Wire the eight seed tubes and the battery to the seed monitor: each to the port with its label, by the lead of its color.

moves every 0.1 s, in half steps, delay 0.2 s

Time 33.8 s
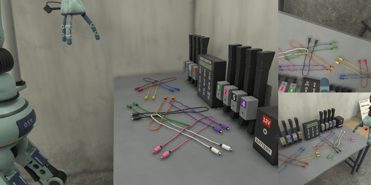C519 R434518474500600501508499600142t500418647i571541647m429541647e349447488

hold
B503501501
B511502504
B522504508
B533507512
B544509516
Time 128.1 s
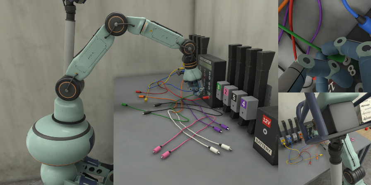C519 R564601517519598504597481516014t500528602i508499635m492499635e472508510

hold
hold
R506500502502500484500
R508502502505500468500
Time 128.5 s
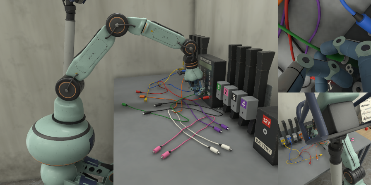C519 R565601517519598504597481516014t500528602i508498635m492497635e472509510

R508498502505500462500
R512498502505498460500
R516498502505498460500
R516496502505500462500
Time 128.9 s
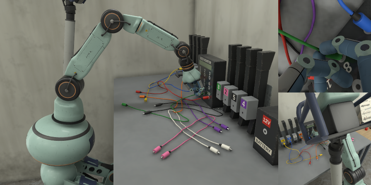C519 R566601517539592507590460516016t500528602i508495634m492494634e464502509

R520496500502502476500
R520496500500500490500
R524496500
R526496500
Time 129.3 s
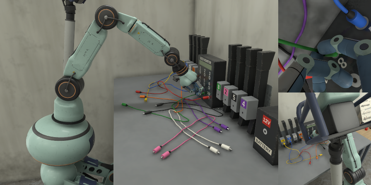C519 R568601518557582509580442514019t500528602i509492632m493491632e462500509

R524498502
hold
hold
R518500500
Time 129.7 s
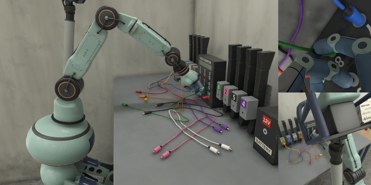C519 R570600518557582509580442515023t500528602i508488630m493487629e463501509

R508500500
R496502498
R486502498
R480502498
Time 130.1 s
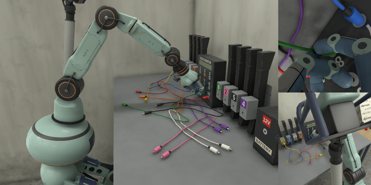C519 R569600518558581509580442515020t500528602i508491632m492490631e462500509

R484502498
hold
hold
hold
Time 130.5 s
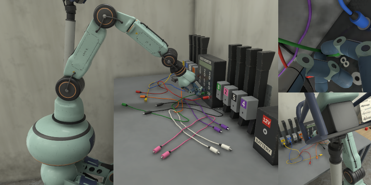C519 R566601517558581509580441515014t500528602i508499636m492498635e460499509

Rt500476524i503506496m496507497
Rt500448531i515513495m484515496
Rt500453524i516515494m482517495
R498496500t500468510i512512497m487513497
R498488500t500482503i503504501m497504501
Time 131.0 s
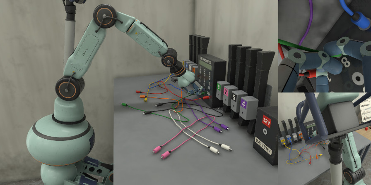C519 R566600517558581509580441515010t500495628i515507632m485506632e459499509

R496476500t500486502i499499502m502499502
R494466500t500491501i498498502
R494462500t500500501m502498501
R496468498t500506500i499499501
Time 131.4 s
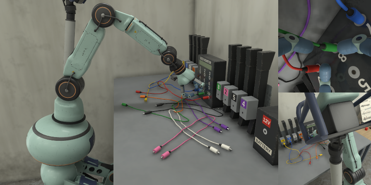C519 R565597517558581509580441515039t500470633i522513632m478513632e456497509

R496480498t500507500
R498490500
hold
hold
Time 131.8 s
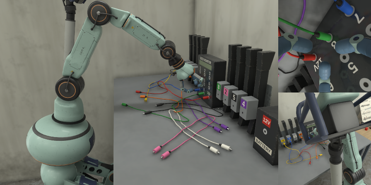C519 R564591517558581509580441515033t500475633i521512633m479512633e454495509

R500500500
Rt500505503
Rt500520504
Rt500526496
Rt500531482
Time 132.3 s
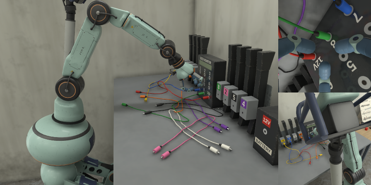C519 R564591517558581509580441515028t500483636i521512633m479512633e454495509

Rt500530474
Rt500525473
hold
Rt500507491
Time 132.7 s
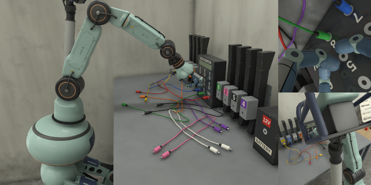C519 R564591517558581509580441515031t500521611i521512633m479512633e454495509

hold
hold
R474496498
R448492495
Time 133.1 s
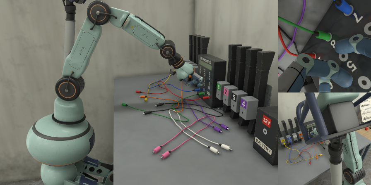C519 R564591517558581509580441515035t500528603i521512633m479512633e454495509

R436488493
R440488493
R448488495
R460488495
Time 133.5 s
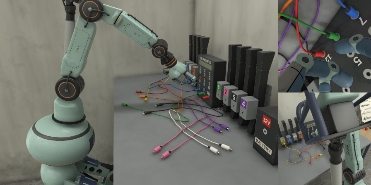C519 R552588515558581509579441515035t500528602i521512633m479512633e443490508

R478492498
hold
R500500500
hold
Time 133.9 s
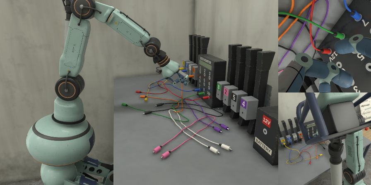C519 R546587515558581509579441515035t500528602i521512633m479512633e438488508

hold
hold
B500499500
B500496500
B500492500
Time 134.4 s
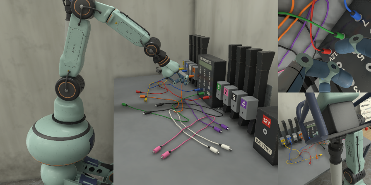C519 R546587515558581509580441515035t500528602i521512633m479512633e438488508

B500487500
B499482500
B499478500
B500475500
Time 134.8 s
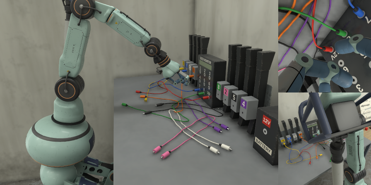C519 R547587511558581509580441515035t500528603i521512633m479512633e438488503

B500472500
B500469500
B500467500
B500465500
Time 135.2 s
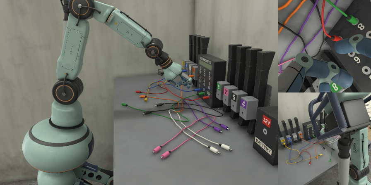C519 R548587499558581509580441515035t500528602i521512633m479512633e440488491

B499464500
B499463500
B500463500
B500463500
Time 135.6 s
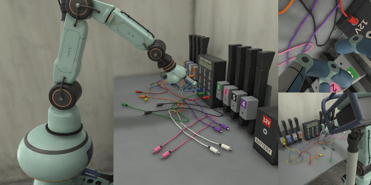C519 R550587484558581509580441515035t500528603i521512633m479512633e441488475

B500464500
B499465500
B499467500
B500469500
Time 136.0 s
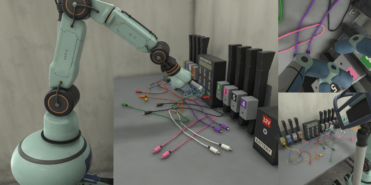C519 R552587468558581509580441515035t500528602i521512633m479512633e443488459

B500472501
B500475501
B500479500
B500483499
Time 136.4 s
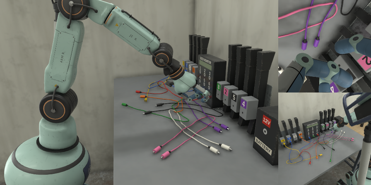C519 R553587455558581509580441515035t500528602i521512633m479512633e445488447

B500487500
B500492500
hold
hold
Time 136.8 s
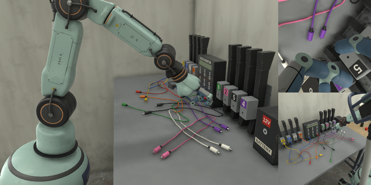C519 R554587448558581509580441515035t500528603i521512633m479512633e446488441

hold
hold
hold
R486502526500498500500
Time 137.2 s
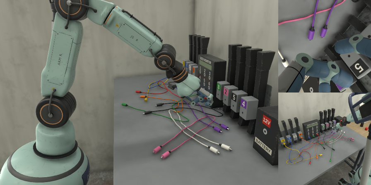C519 R554587448558581509580441515035t500528602i521512633m479512633e445488441

R473504552500494500500
R473504550500478502500
R481504536500462504500
R486504530498450506500
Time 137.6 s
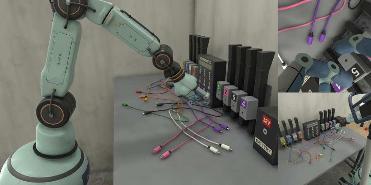C519 R550587455558581511579441518035t500528603i521512633m479512633e443487441

R485502532498442506500
R483502536498438504500
R481504536498436504500
R481504536496436506500
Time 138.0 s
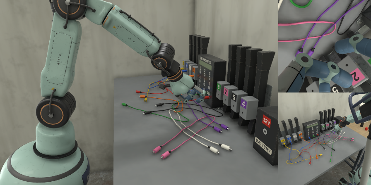C519 R547588462546583530568445548035t500528602i521512633m479512633e446488441

R483504536496438506500
R483504538496438504500
R483504538496436502500
R483504538494438502500
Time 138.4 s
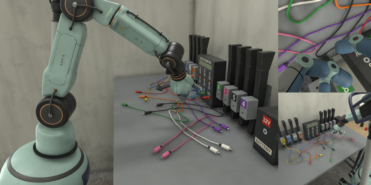C519 R542589471525586545540448576035t500528603i521512633m479512633e453491441

R483504538494438502500
R483504538494438502500
R481504540494438502500
R481504540496440500500
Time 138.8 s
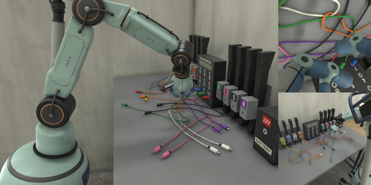C519 R537589479502588548501452588035t500528602i521512633m479512633e461495443

R483504542496438500500
R483504542494438500500
R483504540494438498500
R481504540496440498500
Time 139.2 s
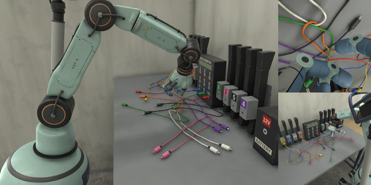C519 R533590488481590540460456580035t500528602i521512633m479512633e468500448

R481506542496440496500
R481508542496438496500
R481508542496438496500
R481510540498440496500
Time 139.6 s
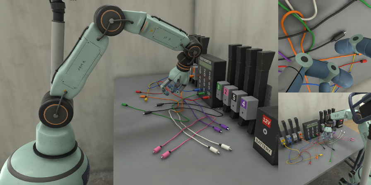C519 R528591496468592524426460555035t500528603i521512633m479512633e472504455

R481512540498440496500
R483514536498444496500
R485516532500452496500
R486518528500464496500
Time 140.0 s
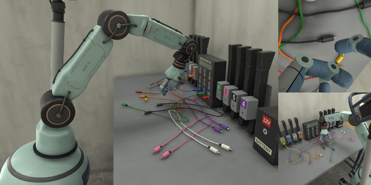C519 R524594504464593506408464516035t500528602i521512633m479512633e474508463

R488520522500476498500
R494514512500488498500
hold
R500500500
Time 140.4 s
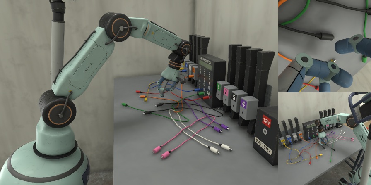C519 R521598509466594497406466493035t500528603i521512633m479512633e474509467

R500500500
R500504500
R500520502500496496500
R498536504500490492500
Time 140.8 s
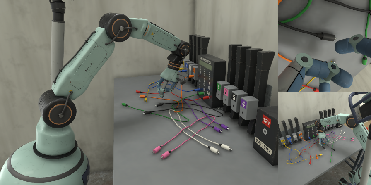C519 R521598509466594497406466493035t500528602i521512633m479512633e474509467

R498544506502488492500
R500542504502488492500
R502534502
R500524500
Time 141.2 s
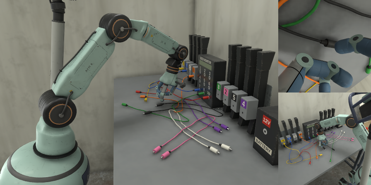C519 R521606510471596496405471486035t500528603i521512633m479512633e474510468

R500514500
hold
hold
hold
